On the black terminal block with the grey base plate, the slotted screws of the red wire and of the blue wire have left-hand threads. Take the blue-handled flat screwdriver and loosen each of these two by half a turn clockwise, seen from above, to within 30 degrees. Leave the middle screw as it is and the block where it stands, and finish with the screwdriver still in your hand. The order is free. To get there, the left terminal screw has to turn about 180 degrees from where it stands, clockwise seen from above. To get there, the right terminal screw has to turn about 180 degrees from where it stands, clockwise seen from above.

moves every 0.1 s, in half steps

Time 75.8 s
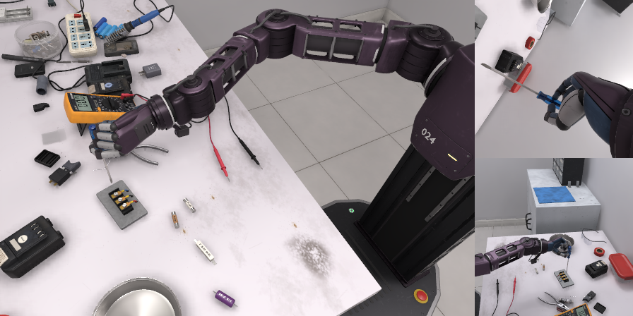C551 R444622356403522512486493401003t515528590i515549591m506537553r492535548l483531547e530607426

R489496503495516486500
R496498501498508491500
R500498500499504498500
hold
hold
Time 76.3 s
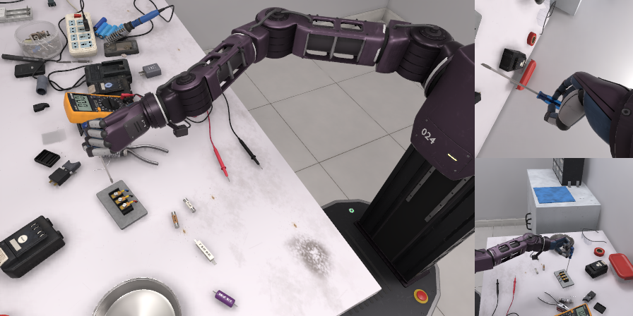C551 R442622357407531521476492403003t515528590i515549591m506537553r492535548l483531547e529605423

hold
hold
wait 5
Re502522501
Re502538499
Re502546494
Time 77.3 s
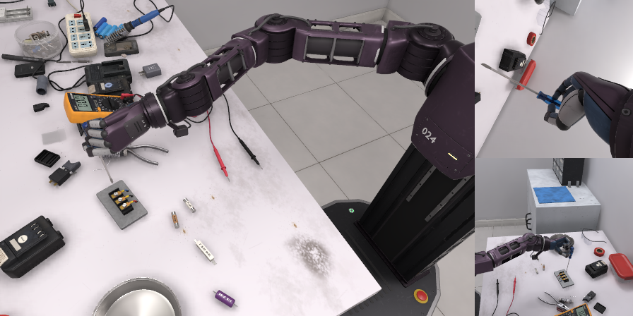C551 R442622357407531520476492403003t515528590i515549591m506537553r492535548l483531547e529608423

Re504548493
Re505546491
R502498499e506546487
Re506540487
hold
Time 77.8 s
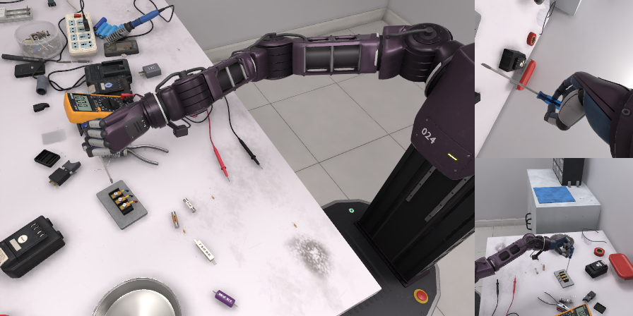C551 R442622357407531520476492403003t515528590i515549591m506537553r492535548l483531547e530619420

hold
hold
hold
R511512499500494508500
R521528498501490519500
R527538499500484523500
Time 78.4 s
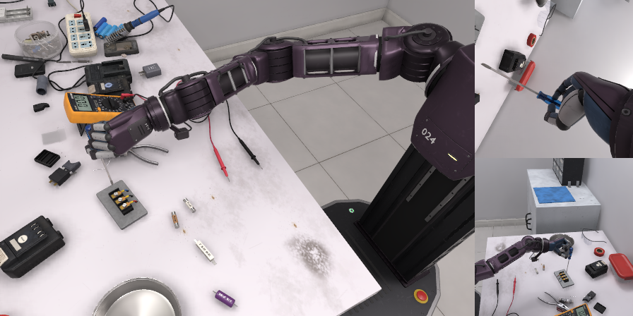C551 R442623357406528518478491403003t515528590i515549591m506537553r492535548l483531547e532623422

R529536500500482523500
R525530501499484518500
R518522501500488515500
R511512499500492508500
R507504498501496504500
